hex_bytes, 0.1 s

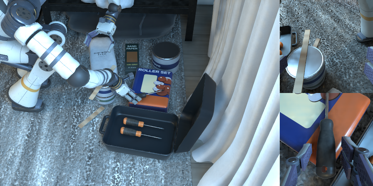R -22 1372 1268, 53 82 23, 39 0 -92, 50. L -206 1220 1450, -37 50 -79, -90 3 44, 120. Camera 1471, 0 73 68, 100 -1 0

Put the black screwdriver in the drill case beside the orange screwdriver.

800800800800800800E64800800800800800800000
